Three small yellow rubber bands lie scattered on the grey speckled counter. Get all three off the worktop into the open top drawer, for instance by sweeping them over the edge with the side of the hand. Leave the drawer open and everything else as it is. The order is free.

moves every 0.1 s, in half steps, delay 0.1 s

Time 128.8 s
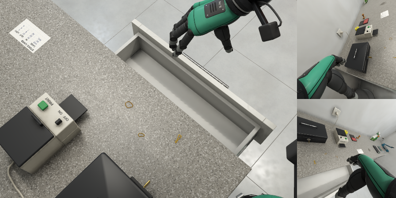C564 R521645350499600499400499499096t515488623i521606624m504606625r487607622l472604602e628613357 L519636256500600500600500501096t515512623i521394624m504394625r487393622l472396602e552602171

hold
R497508487500502500500t500506501i500494501m500494500r500494500l500496502
R492524465500506497500t500511501i500489501m500488500r500488500l500491504
R486544446499508496500t500511501i500488501m500488500r500488500
R485560435499510496500t500512500i500488500m500488500r500488500
R482572432499512496500t500502500i500499500m500499500r500494500l501495503
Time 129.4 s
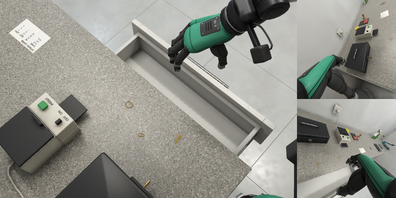C564 R518654340502600499400502505076t515501624i521592626m504593625r488593622l472596606e624611357 L519636256500600500600500501096t515512623i521394624m504394625r487393622l472396602e552602171

R483578433501514494500t500512500i500495500m500497500r500495500l501494503e458482496
R484582438498514494500t500503500i500498500m500497500r500498500l500494503e449484495
R486584439498512494500t500504500i500496500m500495500r500497500l500496501e442490499
R487584443499512496500t500501500i500499500m500499500e435498500
R486586449499512496500t501515499i500493500m500497500e429500497
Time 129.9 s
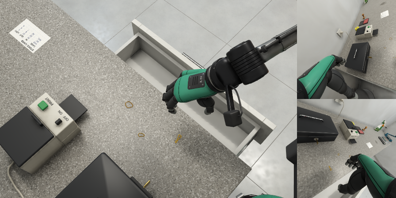C564 R514677323508600497402509518065t515508624i521587626m504588625r488587622l472588609e609608356 L519635256500600500600500501096t515512623i521394624m504394625r487393622l472396602e552602171

R488584458499512496500t499500500i500499500e431500492
R490576466499510496500t500506500i500496500m500496500e440500490
R495558478499506498500t500492500i500502500m500499500
R498538491t500495500
R499520498m500501500
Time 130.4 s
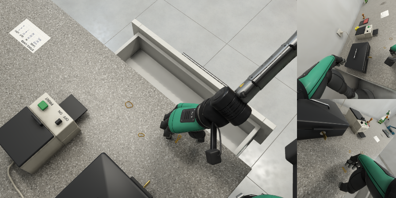C564 R512695315512599496404512525060t515510624i521585626m504585625r488587622l472589609e595608354 L519636256500600500600500501096t515512623i521394624m504394625r487393622l472396602e552602171

L503498500
hold
hold
R500500500
R497504500
R497508500
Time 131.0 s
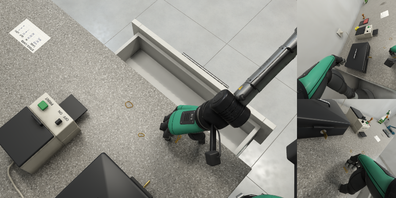C564 R511696315511599496404512525062t515508625i521585626m504586625r488587622l472589609e594609354 L519636256500600500600500501096t515512623i521394624m504394625r487393622l472396602e552602171

R498508501
Ri500502500
Ri500503500
hold
R503506500i501504500m500502500
R513506497i501505500
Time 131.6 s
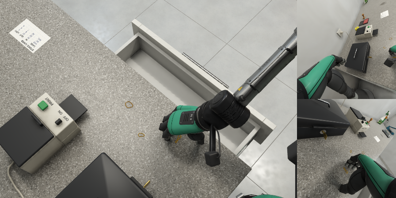C564 R511697315510599496404511525062t515508625i521584625m504585625r488587622l472589609e594609355 L519635256500600500600500501096t515512623i521394624m504394625r487393622l472396602e552602171

R523504494500498497500
R536504496500486497500
R544504503500470497500
R549504506499462496500i500496500e555494506
R550504510499462496500i500495500e551478496
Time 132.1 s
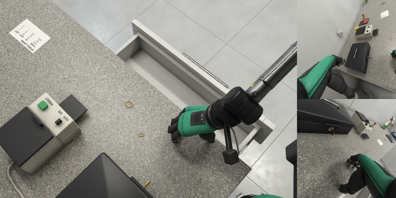C564 R520697315511599498401511506066t515508625i522591625m504587625r488587622l472589609e604610357 L519636256500600500600500501096t515512623i521394624m504394625r487393622l472396602e552602171

R548504514500462497500i500495500m500499501e549472490
R545504517500460497500i500496500
R544504518500462497500
R543506524499462496500m500497500
R542506528499462496500i499500500
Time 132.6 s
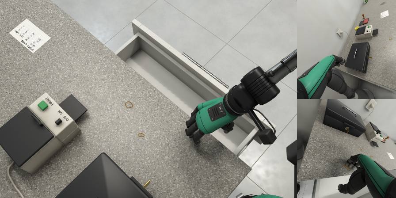C564 R531697319510599502405511471064t515508625i522585625m504588625r488587622l472589609e617605354 L519636256500600500600500501096t515512623i521394624m504394625r487393622l472396602e552602171

R540506529500462497500m500496500
R537504532500462497500
R534502531501464494500i500500501
R526486522499476496500
R513468513500490497500m500501500
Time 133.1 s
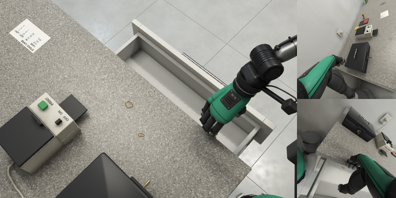C564 R541695327510599505419511443062t515508625i521586626m504584625r488587622l472589609e629611356 L519636256500600500600500501096t515512623i521394624m504394625r487393622l472396602e552602171

R480466504502492499500m500502500
R444474495502488499500i500500499
R418482493502486499500
R407486492500484500500
R411490491500484500500
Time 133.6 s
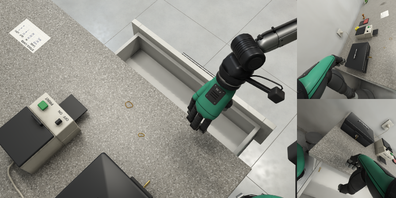C564 R525689326510599507425512434063t515508625i521586625m504586625r488587622l472589609e616623362 L519636256500600500600500501096t515512623i521394624m504394625r487393622l472396602e552602171

R423494492500486500500
R427496493500488503500
R420500494500488503500e407648479
R411504491501486502500e392622458
R406510487503482500500e389580445
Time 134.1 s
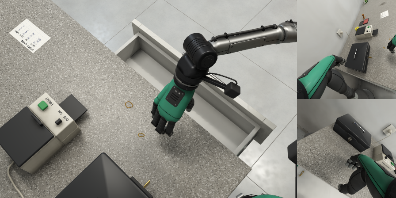C564 R503689325509599507434511426063t515508625i521586625m504586625r488587622l472589609e591659360 L519636256500600500600500501096t515512623i521394624m504394625r487393622l472396602e552602171

R408516486503482500500
R424526488501484502500
R447532492503488503500
R472528497503494503500
R489522499
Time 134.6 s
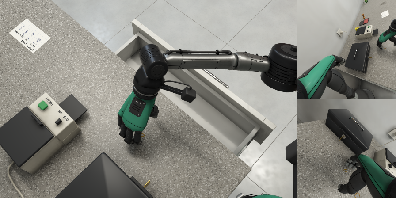C564 R485696323509599509444512418063t515508625i521586625m504586625r488587622l472589609e572667349 L519636256500600500600500501096t515512623i521394624m504394625r487393622l472396602e552602171

hold
R498506501
R498506501i500500501
hold
R501506504i500501501m500502501
R507506512
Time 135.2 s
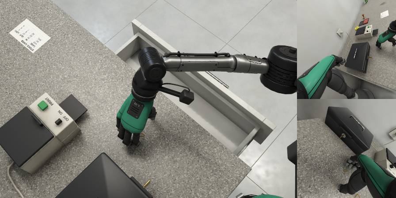C564 R485697323507599508444511418063t515508625i521585626m504586625r488587622l472589609e572667348 L519635256500600500600500501096t515512623i521394624m504394625r487393622l472396602e552602171

R515506521i500501500
R523506533
R528506539m499499500
R527506542i500499500
R526506541m500497500
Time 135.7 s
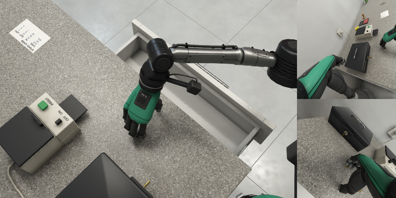C564 R490697331507599508443511418065t515508625i521587626m503588625r488587622l472589609e578666353 L519635256500600500600500501096t515512623i521394624m504394625r487393622l472396602e552602171

R528506539i500498500
R528506539
R527506542i500496500m500498500
R527506542i500494500m500499500
R529506541i500493500
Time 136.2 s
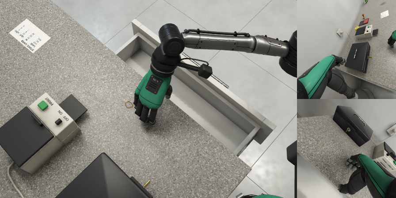C564 R497697340507599508443511418065t515508625i521591625m504585625r488587622l472589609e586663357 L519635256500600500600500501096t515512623i521394624m504394625r487393622l472396602e552602171

R529506541i500492500m500501500
R527506542i500492500
R527504542i500492500
R528504539
R528504539
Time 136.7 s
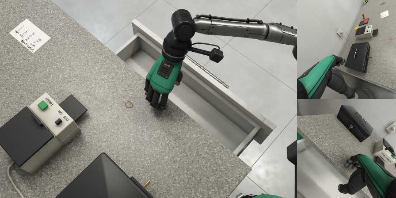C564 R504697351507599509443511418061t515508625i521581625m504587625r488587622l472589609e594658361 L519635256500600500600500501096t515512623i521394624m504394625r487393622l472396602e552602171

R528504539i500502501
R525500536i500504501m500498501
R519484529
R506466516i500502500m500499500
R476466496
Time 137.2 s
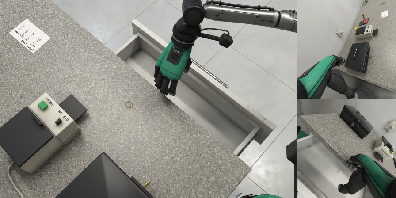C564 R509693359507599509443512418062t515508625i521585626m504586626r488587622l472589609e598653363 L519635256500600500600500501096t515512623i521394624m504394625r487393622l472396602e552602171

R445474478
R421486467
R408494462
R406502459
R413510461
